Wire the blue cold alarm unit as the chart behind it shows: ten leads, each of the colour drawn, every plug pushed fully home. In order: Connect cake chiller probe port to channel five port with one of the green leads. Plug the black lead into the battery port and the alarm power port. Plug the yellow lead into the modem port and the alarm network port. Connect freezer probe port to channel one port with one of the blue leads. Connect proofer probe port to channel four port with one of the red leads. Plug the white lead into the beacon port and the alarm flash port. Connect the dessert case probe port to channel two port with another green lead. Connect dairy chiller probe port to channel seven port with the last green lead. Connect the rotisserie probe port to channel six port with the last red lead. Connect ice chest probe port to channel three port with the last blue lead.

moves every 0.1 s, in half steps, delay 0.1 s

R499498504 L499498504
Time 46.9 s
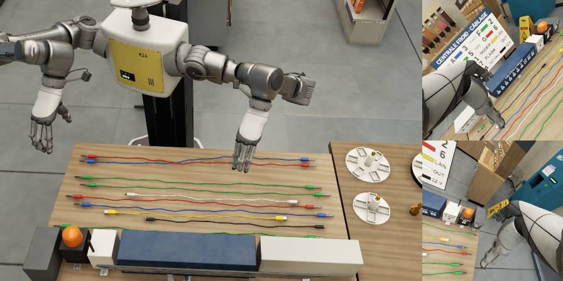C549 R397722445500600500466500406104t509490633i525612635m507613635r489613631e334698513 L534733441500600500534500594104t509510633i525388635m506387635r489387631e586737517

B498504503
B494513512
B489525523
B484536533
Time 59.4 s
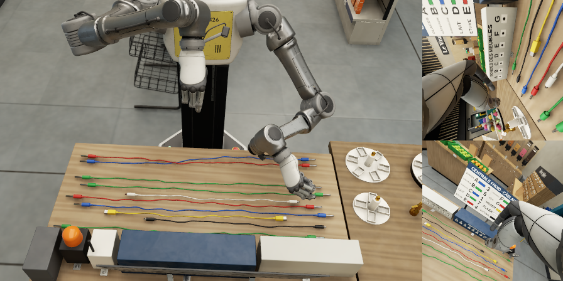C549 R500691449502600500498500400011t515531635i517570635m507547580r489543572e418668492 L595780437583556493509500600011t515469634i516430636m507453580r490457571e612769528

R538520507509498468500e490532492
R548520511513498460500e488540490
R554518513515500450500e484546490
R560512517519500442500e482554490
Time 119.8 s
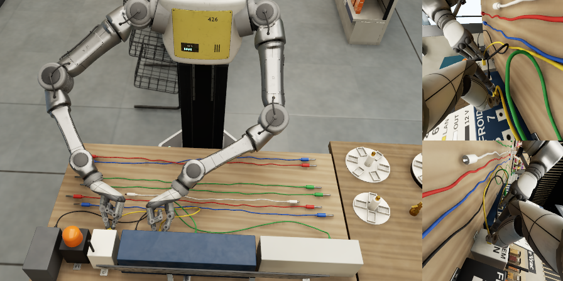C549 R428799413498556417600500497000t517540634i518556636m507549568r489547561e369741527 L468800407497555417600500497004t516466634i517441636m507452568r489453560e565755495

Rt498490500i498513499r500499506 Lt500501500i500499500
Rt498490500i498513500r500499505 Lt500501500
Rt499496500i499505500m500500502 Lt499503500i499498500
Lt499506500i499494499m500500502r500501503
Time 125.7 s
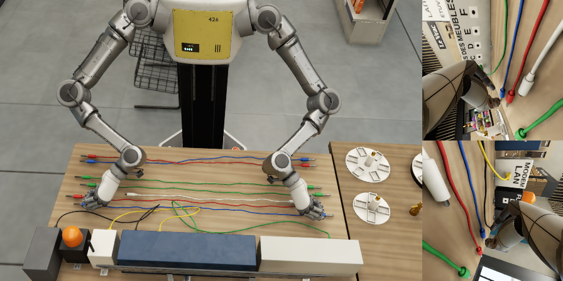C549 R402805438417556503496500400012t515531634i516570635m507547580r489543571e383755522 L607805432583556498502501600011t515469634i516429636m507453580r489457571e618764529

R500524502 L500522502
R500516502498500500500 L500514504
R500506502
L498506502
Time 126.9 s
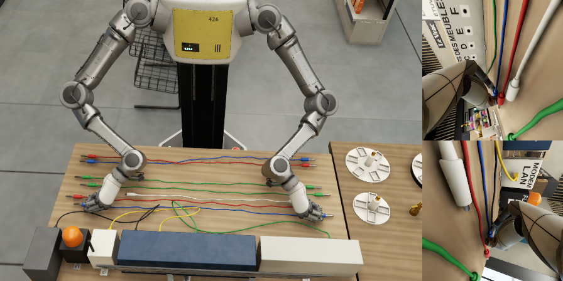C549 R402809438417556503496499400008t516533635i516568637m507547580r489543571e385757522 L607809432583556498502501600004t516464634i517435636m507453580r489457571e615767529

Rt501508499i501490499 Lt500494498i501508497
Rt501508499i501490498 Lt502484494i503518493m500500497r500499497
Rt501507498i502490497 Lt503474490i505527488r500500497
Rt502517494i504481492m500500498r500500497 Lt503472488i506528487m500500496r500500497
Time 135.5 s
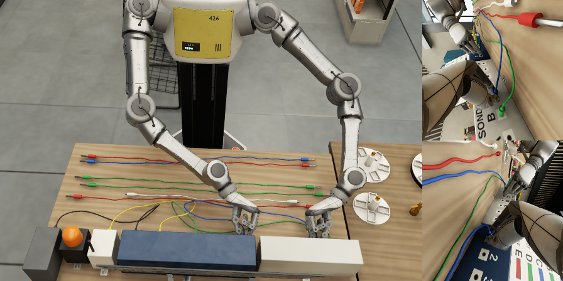C549 R539799405497556417600500497001t516536635i518559636m507549568r489547560e447748494 L599800403497556417600500496000t517462634i517439635m507451568r489454560e629742521

R494502500t500499500i500499500 Lt500499500i500501500
Ri501500500 Lt500501500i500499500
Rt500499500
Ri500500499 Lt500500499i500500499
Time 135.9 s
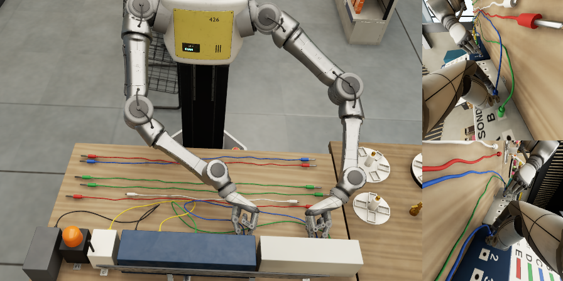C549 R539800405497556417600500497004t516535635i517561637m507549568r489547560e446748494 L599800403497556417600500497003t516464634i517437636m507451568r489454560e630741523

Rt500499500 Li500500499
Rt499495500i499503499 Lt499504500i499495500m500500501r500500501
Rt499494500i499509499m500501504r500498505 Lt499506500i499492500m500499504r500502505
Ri499510498m500499507r500497507 Lm500501507r500503507
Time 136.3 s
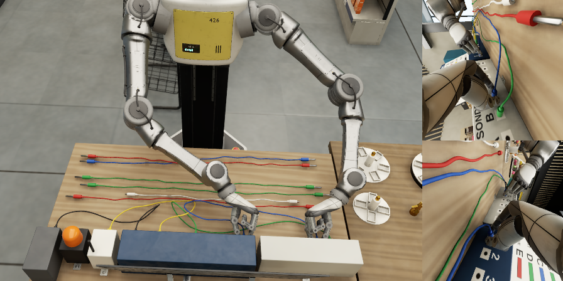C549 R539800404497556417600500496005t516534635i517563636m507549568r489547560e445748494 L599801402497556417600500497005t516465633i517436635m507451568r489454560e630741523

Rt500500499i499506499m500499504r500497507 Lt500501500i500497500m500504506r500503507
Ri499501500m500499507r500499506 Lm500502506r500501506
Rt500502500 Li500501500m500500506
Ri500498501m500500505
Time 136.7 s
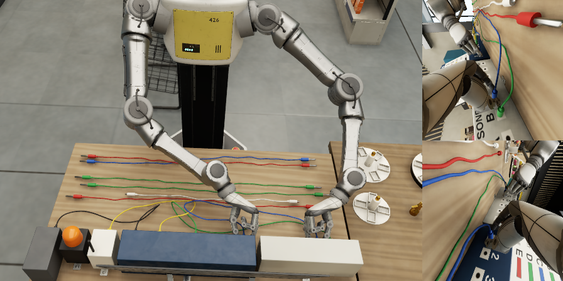C549 R539800405497556417600500496013t515530634i516572635m507547575r489543569e445748494 L599800403497556417600500497011t515469634i517429635m507454576r489457569e630741523

Rr500500501 Lr500500501
hold
hold
R498492506 L498494504
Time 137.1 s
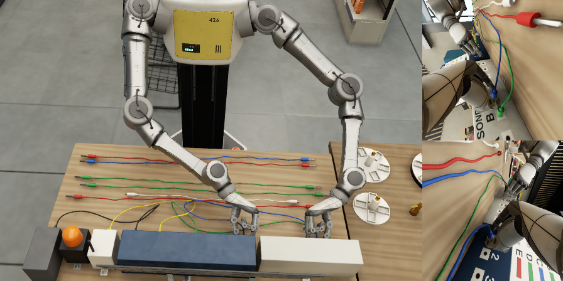C549 R539800405497556417600500497012t515531634i516570636m507547579r489544571e445748494 L599800403497556417600500497011t515469634i517430635m507453580r489457571e630741523

R498480514 L498490506
R501464528500502500500e484474488 L498486508500496500500
R501454548500510500500e480472486 L496480512500488500500
R481456558500518500500e468482493 L494476518500482500500
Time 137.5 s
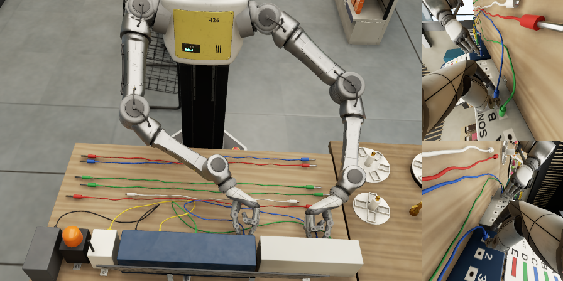C549 R539795409496556417600500495012t515531634i516570636m507547579r489543571e443745493 L599799403499556417600500499011t515469634i517430635m507453580r489457571e631740524

R445468557500526500500e450496501 L496474522500476500500
R419482548500530500500e442506507 L494476524500472500500
R405490536500530500500 L493478526498470500500
R399494528500530500500 L495480528498470500500
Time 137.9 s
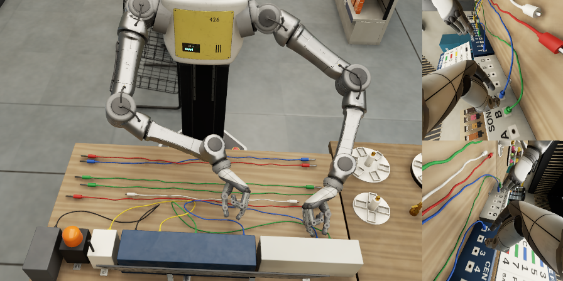C549 R526789420480556419597500476011t515531634i516570636m507547579r489544571e431744493 L599794408515556419598500518011t515469634i517430635m507453580r489457571e637737531

R399498526500530500500 L495482528500472500500
R398498524500532500500e446510517 L495482530500472500500
R398498522500532502500 L495486530500472500500
R396500522500532502500 L495490530500472500500
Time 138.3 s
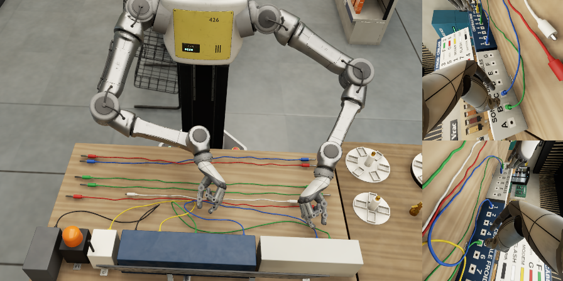C549 R507788425466556425591499458011t515531634i516570636m507547579r489544571e417747497 L599791413530556423593501537011t515469634i517430635m507453580r489457571e641735536

R396500520500532500500 L493492530500470498500
R396500518500530502500e452506523 L493492532500470498500
R396500518500530502500e454502523 L495492532500472500500
R396500520500532502500e455504525 L495496532500472500500
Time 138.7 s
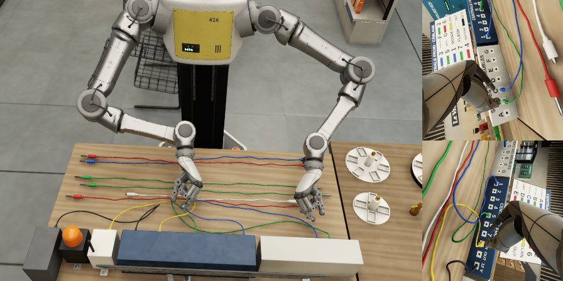C549 R481788430448556436578500437011t515531634i516570636m507547579r489544571e406749502 L598789421549556433581500559011t515469634i517430635m507453580r489457571e642734537

R396502520500532500500e457504527 L495498530500470498500
R394502518500532500500e457502527 L493498530500470498500
R394502516500530502500e457500529 L491498530500472500500
R396502516500530502500e459502529 L493498530500470500500
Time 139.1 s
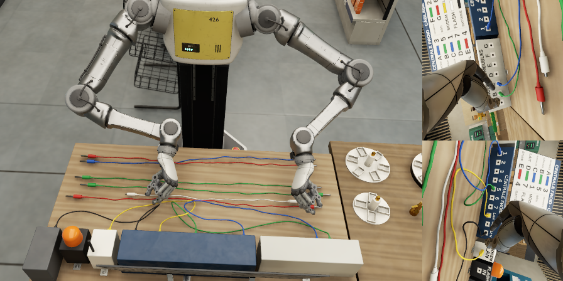C549 R461788434436556447563499423011t515531634i516570636m507547579r489544571e395749508 L598789427561556444568500573011t515469634i517430635m507453580r489457571e641736537

R396500516500532500500e461500529 L495500530500470498500
R394504518500532502500e461498531 L493504528500470498500
R396502516500530502500e461494531 L493504528500470500500
R396504518500530500500e463494531 L495508526500470500500
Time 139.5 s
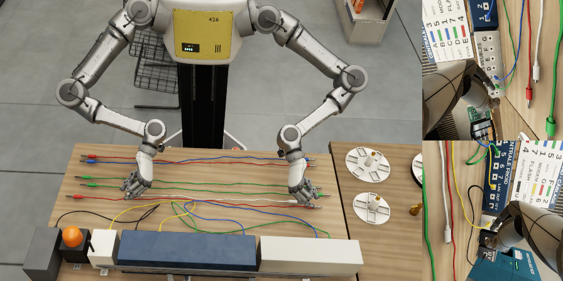C549 R435789439425556465542500409011t515531634i516570636m507547579r489544571e385749516 L598790435573556460548501588011t515469634i517430635m507453580r489457571e638742535

R398504518500530500500e465494531 L494514524500472498500
R398506516500530502500e467494529 L494520518500472498500
R396508516500530502500e469492529 L496526510500470498500
R402512516500530500500e475494527 L498528504500470500500
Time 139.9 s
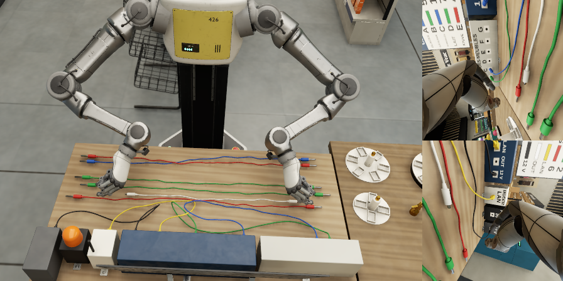C549 R412791443419556483521500402011t515531634i516570636m507547579r489544571e376747523 L597794440579556477528500596011t515469634i517430635m507453580r489457571e632749532

R410516514500530500500e482500522 L498526500500470500500
R432526511500524502500e494508512 L498522498500474500500
R458536507500518502500 L498516498500482498500
R482534504500512500500 L500512500500490498500
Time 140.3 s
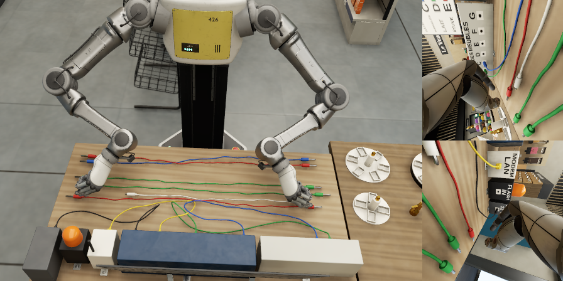C549 R395796446417556500501500400011t515531634i516570636m507547579r489544571e371746528 L597799441582556494507500600011t515469634i517430635m507453580r489457571e623757527

R496524502 L500508502500496500500
R502514502 L500504502
hold
L500498502
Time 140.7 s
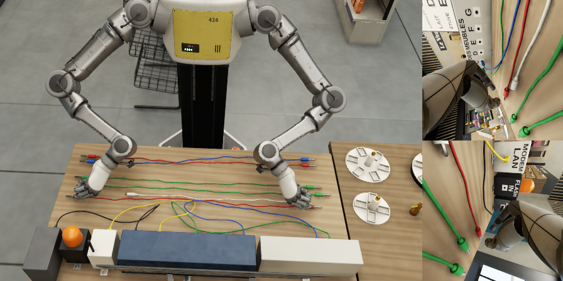C549 R393801446417556503497500400011t515531634i516570636m507547579r489544571e373750529 L597801441583556497504500600011t515469634i517430635m507453580r489457571e621759526

R500498502
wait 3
L502500502
hold
L502498502
hold
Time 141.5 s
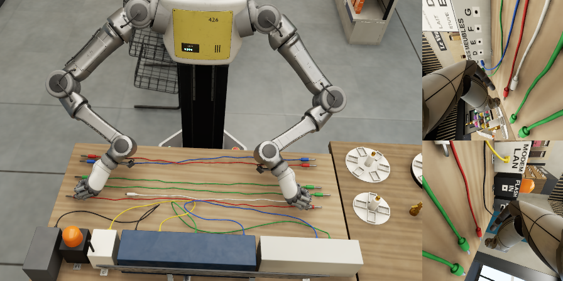C549 R393801446417556503497500400011t515531634i516570636m507547579r489544571e373750529 L597801441583556496504500600011t515469634i517430635m507453580r489457571e621759526

hold
R500512502 L502512502500498500500
R500526502 L502526500
R500532502 L502532500500498500500
R500530502 L502528502
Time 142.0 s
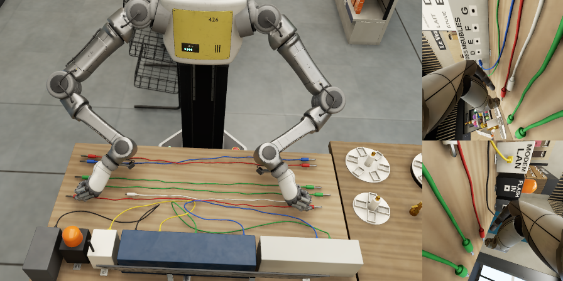C549 R393804447417556503497500400011t515531634i516570636m507547579r489544571e374751529 L598804440583556497503500600011t515469634i517430635m507453580r489457571e620760526

R500524502 L500522502
R500516502 L498516502
L500508502
hold
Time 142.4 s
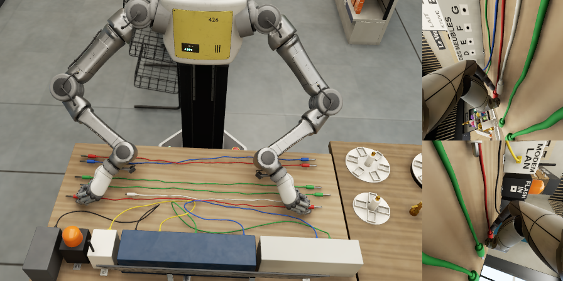C549 R393809446417556502497500400011t515531634i516570636m507547579r489544571e375754529 L598809440583556498503500600011t515469634i516430635m507453580r489457571e618762527

R500504502500500500500 Li501502500
Rt500502500i500497500 Lt501490498i502510497m500500498r500499499
Rt501505500i501494500 Lt502480494i504520493m500500496r500500497
Rt501506500 Lt502475491i504526490
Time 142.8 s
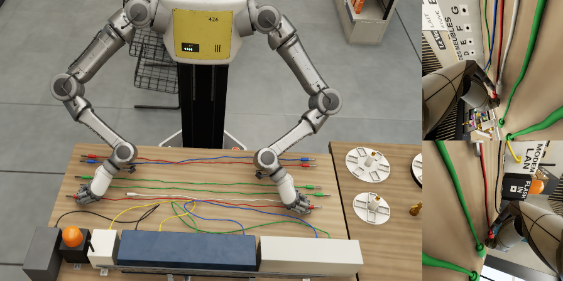C549 R393809446417556502497499400011t515531635i516570636m507547579r489544571e376754529 L598809440583556497503500600009t516467633i516431635m507453579r489457571e618762527

Rt501507499i501492499 Lt501479492i503520492m500500497r500500497
Rt501508499i501491499 Lt501480492m500500497r500500497
Ri501492499 Lt502479492i504520492m500500497r500500497
R498504504i501491499 Lt502479492i504521492m500500497r500499497
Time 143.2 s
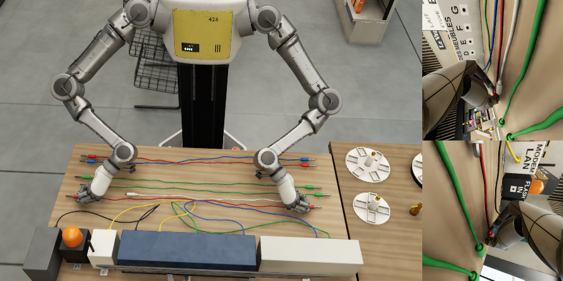C549 R393809446417556502497499400006t516535635i517566636m507547580r489544571e376754529 L598809440583556498503500600000t517462632i517438633m507453575r489457567e618762527

Rt501506499 Lt502479492i504521491m500500497r500499497
Rt501507498i502490497 Lt502477491i502522490m500500497r500499497
Rt502518494i504480492m500500498r500500497 Lt502477491m500500497r500499497
Rt503528488i506471486m500500496 Lt502477491i499522490m500499497
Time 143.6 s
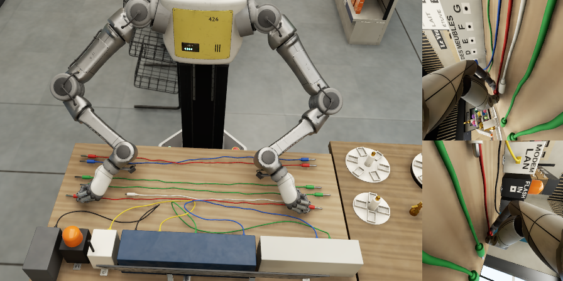C549 R393809446417556502497499400002t516537635i517563637m507547580r489544571e376754529 L598808440583555497503501600000t517461632i523438634m507453571r489456563e618762527

Rt503529488i506470485r500500497 Lt502477491r500499499
R500502504t503528488i506469485m500500497r500500497 Lt502476490r500498499
R500490504t503528488i506470486m500500497r500500497 L502498504t501476490
R500472504500498500500t503528488m500500497r500500497e492482496 L502492504500502500500t501476490
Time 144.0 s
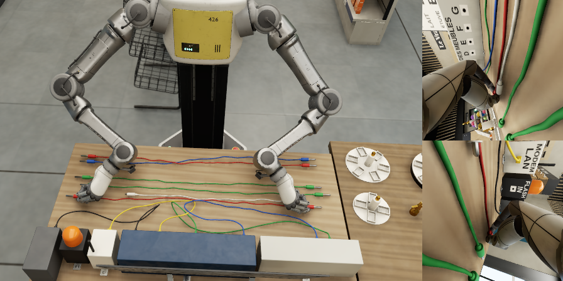C549 R393809446417556502497499400000t517539634i517562636m507548576r489544567e376754529 L598809440583556497503500600001t517462633i517438634m507452568r489454560e618762527

R502444504500490500500t502525490i505473488m500500497r500501497e478464498 L502480504500508500500t500476491i504523490
R512428504500482500500t501517495i503481493m500500497r500501497e470458503 L502470506500518500500t499484494i503516494
R544438499500474500500t501514495i503483494m500500497r500501497e486470494 L500464508498528500500t498491497i501508497m500499499
R580460492500466500500t502518494i504480492m500500497e508488482 L502462508498534500500t498490497i500510497
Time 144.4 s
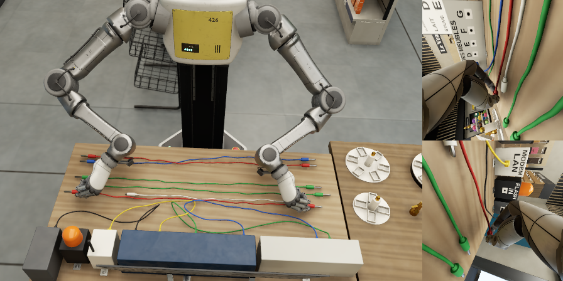C549 R394801446417556498503500400000t517538634i517562636m507548572r489544564e371748530 L598807440583556494508500600001t517462633i519438634m507452568r489453560e622760528

R600476488500464500500t501516494i503482493m500500497r500501498e519498474 L502462506500538500500t497490497
R604484486500464500500t502518493i503480492m500501498e525504471 L500462504500538500500t498486495i502513495
R604488486500462500500t502516494i502482493r499502499e527504471 L494464498500538500500t498483494i502516493
R602490488500462500500t502519494i503481493e527502471 L488470492500538502500t498480493i503518492
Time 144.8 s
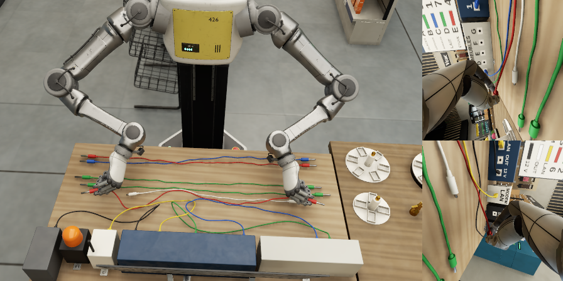C549 R414793443421556475531500405001t516538634i518562636m507548568r489546560e374746525 L598798440577555469536501593002t516463633i518438635m507451567r489453560e633750535

R600492488500462500500t502521493i503478491e527502471 L482476488500538502500t498478491i503520491
R600492486500462498500t503524491i504475489e529502469 L478482484500538500500t498475490i503522490
R600494488500464498500t503527489i504473487e529500469 L478486482500536500500t498476490
R600494488500462498500t504529488i505470486e531498469 L476486481500538500500t498475490i503523489
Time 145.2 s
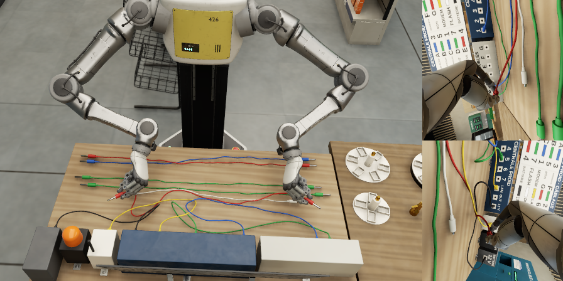C549 R438791439431556453556500417001t516538634i518562636m507549568r488547560e379747519 L593793437566555449561500579001t517462633i519439634m507451567r489453560e640741538

R600494486500462500500t504529488e531496471 L476486480500538502500t497475490i504524489
R598494486500462500500t504529488e533496471 L476488480500538502500t497475490
R598494484500462498500t504529488i506471486e533494469 L478492478500538500500t496475490
R598496484500462498500t504530487e535494469 L478494478500538500500t497475490i501522490
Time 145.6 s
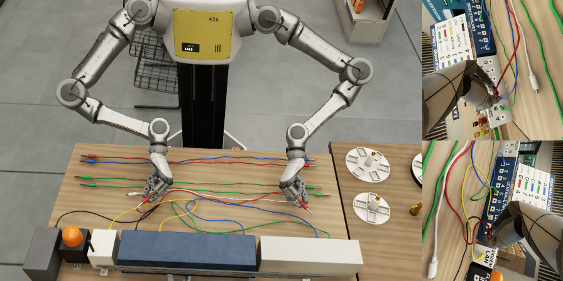C549 R461790434447555436577501437001t516538634i517561636m507549568r488547560e387746512 L587791432549556433581500559001t517462633i521439634m507451567r489453560e642735539

R598496484500462498500t504530487e537490469 L478492476500538502500t496475490
R598496482500462498500t504529488e539488469 L477492474500538502500t496475489
R596496480500462498500t504529488e541488469 L479498474500538500500t496475489i504524488
R594498480500462498500t504529488 L481502472500538500500t496475489
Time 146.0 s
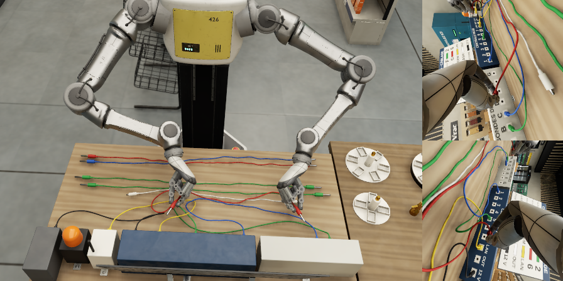C549 R484789430467555424592500461001t516538634i517561636m507549568r488547560e396744505 L582790426528556422594500534001t517462633i517439634m507451567r489453560e643733538

R588500478502462498500t504529488 L487506472500538500500t495475490
R578502476502462498500t504529488 L496510476500536500500t495475490
R555508473500470498500t504529488 L500512482500530502500t495475490i503523489
R531514473500480498500t504529488 L500508486500520502500t494475490
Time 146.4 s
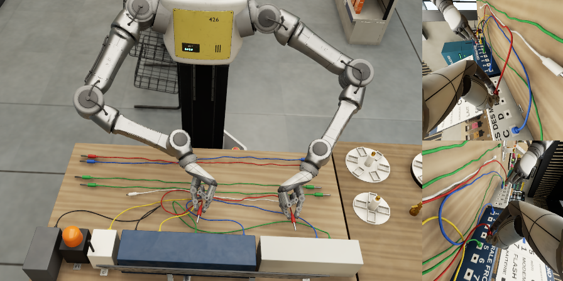C549 R504790424490556418599501488001t516538634i517561636m507549568r488547560e405742499 L578792420505556417600500506001t517462633i519439634m507451567r489453560e640735534

R514514478t504529488 L498506492t493482493i502516493
R500510486t504529488 L498502496500502500500t495490497i501508497
R498506494t503522492i504478491 Lt495490497
R498500500t502514496i503486495m500500499 Lt495489497
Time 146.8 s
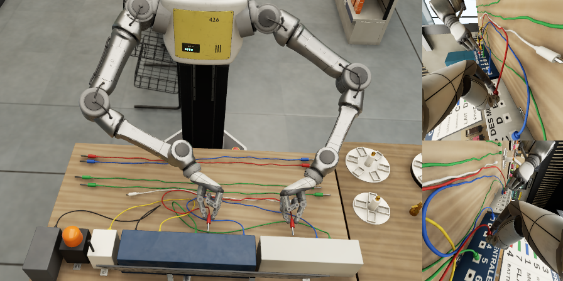C549 R509793419497556417600500497001t516538634i517561636m507549568r488547560e409743498 L578794417497556417600501497002t516463633i519438634m507451567r489453560e638737532

Rt502514496 Lt495489497
L498498502t495488496i501510497
Rt502515495 Lt495488496
Lt495488496
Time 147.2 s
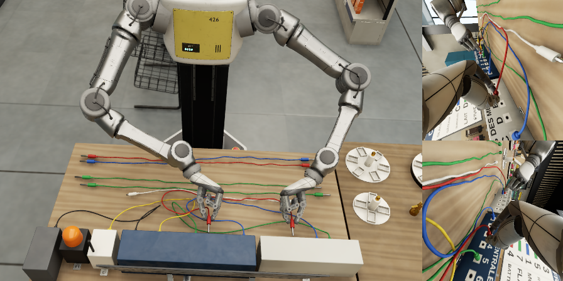C549 R510793419497556417600500497002t516537635i519561636m507549567r488547560e410743498 L578794417497556417600501497002t516463634i518438635m507451567r489453560e638737532

L496496502t495489496i501511496
R496498502 Lt495489496
Lt495489496
Lt495488496
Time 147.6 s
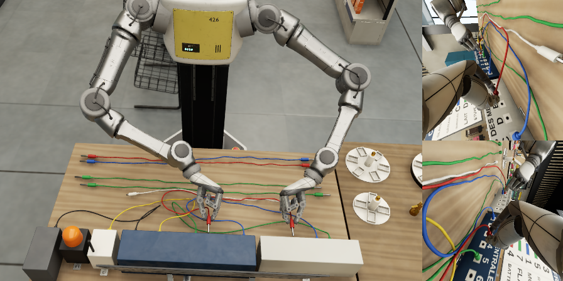C549 R509793419497556417600500496002t516537635i519562636m507549567r488547560e409743498 L578794417497556417600501497002t516463634i518438635m507451567r489453560e638737532

L498498502t495488496
Lt495488496
R498504500 L498504500t495488496
R498518496 L498516496t495488496
R498526490 L498524490t495488496
